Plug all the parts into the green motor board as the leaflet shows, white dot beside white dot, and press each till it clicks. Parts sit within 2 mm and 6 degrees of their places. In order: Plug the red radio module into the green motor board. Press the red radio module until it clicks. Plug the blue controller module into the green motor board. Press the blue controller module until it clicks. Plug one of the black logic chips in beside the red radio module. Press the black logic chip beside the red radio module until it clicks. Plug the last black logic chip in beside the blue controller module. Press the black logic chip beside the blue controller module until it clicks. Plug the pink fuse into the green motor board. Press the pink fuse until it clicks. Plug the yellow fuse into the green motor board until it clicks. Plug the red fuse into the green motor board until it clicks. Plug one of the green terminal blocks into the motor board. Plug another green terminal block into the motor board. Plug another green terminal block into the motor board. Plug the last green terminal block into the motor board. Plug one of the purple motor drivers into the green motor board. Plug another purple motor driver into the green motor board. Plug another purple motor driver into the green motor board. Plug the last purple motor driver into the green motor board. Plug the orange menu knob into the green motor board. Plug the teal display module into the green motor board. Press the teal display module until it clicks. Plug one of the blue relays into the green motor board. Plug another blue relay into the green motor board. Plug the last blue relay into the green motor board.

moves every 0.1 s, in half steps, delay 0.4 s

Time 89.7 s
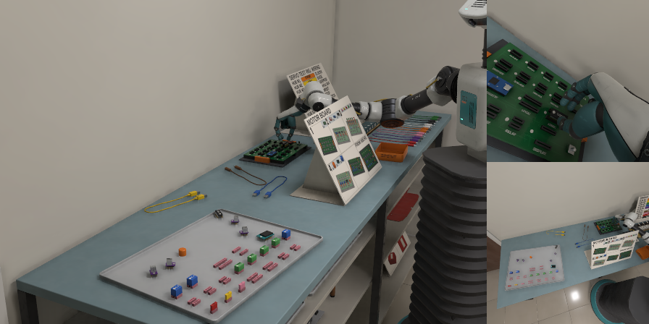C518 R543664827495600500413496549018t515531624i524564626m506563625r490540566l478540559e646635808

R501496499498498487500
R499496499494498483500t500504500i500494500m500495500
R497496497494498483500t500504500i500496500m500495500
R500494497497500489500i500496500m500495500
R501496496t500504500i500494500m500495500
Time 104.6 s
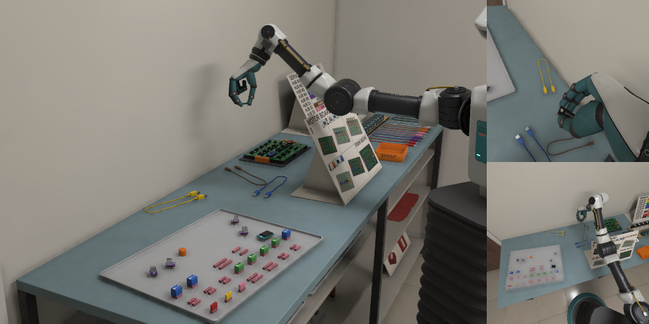C518 R502602722510596475401510499012t515533624i524560625m506560625r490542558l478542552e577592695

hold
hold
R508496497
hold
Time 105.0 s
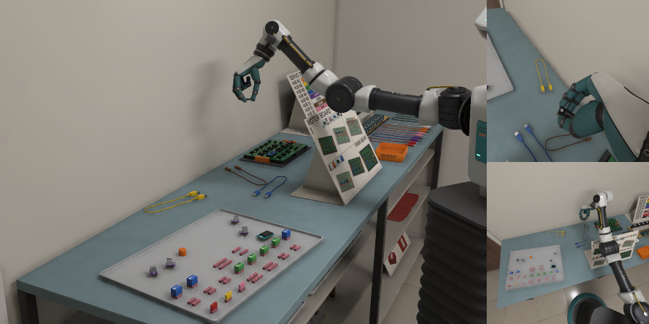C518 R503601724509596474400510499012t515533624i524560625m506560625r490542558l478542552e577592696

R507498495
hold
hold
hold
hold
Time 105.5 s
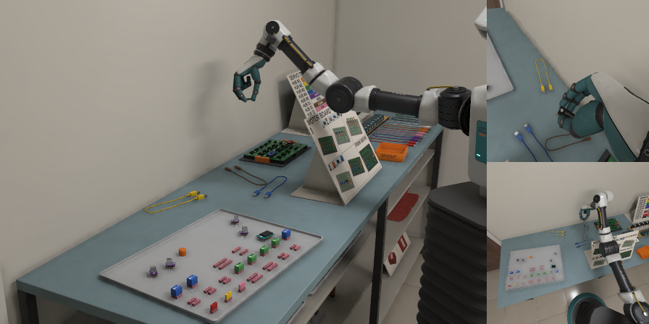C518 R504601724509596475400510499012t515533624i524560625m506560625r490542558l478542552e578593696

B499498500
B497496500
B494492500
B491489500
B488486500
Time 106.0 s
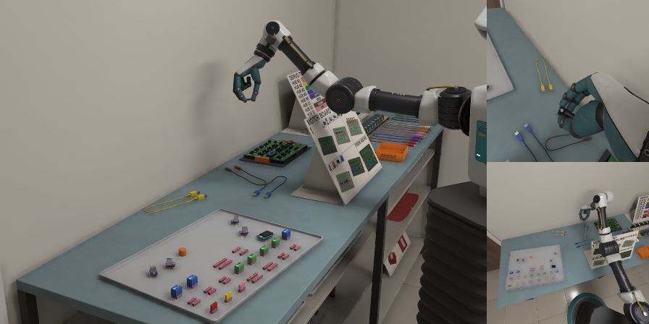C518 R504601724509596475400510499012t515533624i524560625m506560625r490542558l478542552e578593696

B486482499
B484479499
B481477499
B479474500
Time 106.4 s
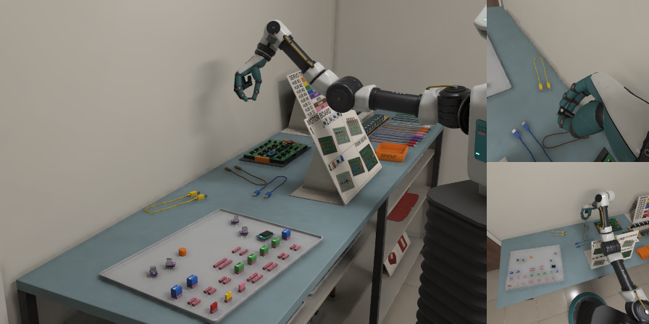C518 R505601729509596474400510499012t515533624i524560625m506560625r490542558l478542552e579593702

B478472499
B476470499
B474468499
B473466499
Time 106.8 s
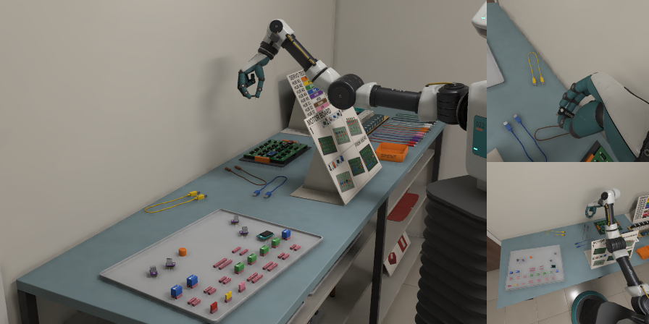C518 R509601741509596474400510500012t515533624i524560625m506560625r490542558l478542552e583593714

B472465499
B471464499
B470463499
B470462499
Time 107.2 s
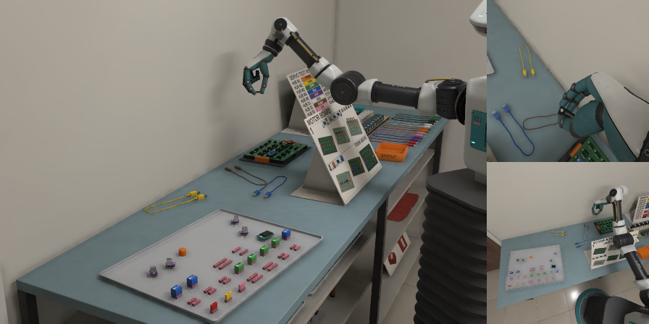C518 R514601758509596474400510500012t515533624i524560625m506560625r490542558l478542552e588593730

B470462499
B470462499
B470463499
B471464499
